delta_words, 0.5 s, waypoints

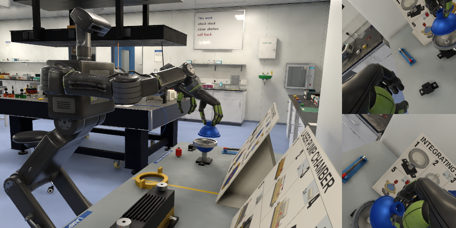R 162 203 1086, 0 100 0, 98 0 -20, 20, tips 15 31 124, 22 67 126, 4 66 125, -12 62 122, -28 64 110. L 79 198 1340, 0 100 -1, -96 0 28, 21, tips 15 -29 124, 21 -65 125, 4 -65 125, -13 -66 121, -28 -68 109. Base. Camera 379, 0 16 99, 100 -2 0

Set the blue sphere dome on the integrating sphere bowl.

R left 4 down 12 away 17 tipnear 1 tipright 5 close 15t502518494i499487496m500493498r500501499l500501500 L right 0 tipaway 0 open 1t500501500i500500500m500500499r500500500l500500500 B500501500
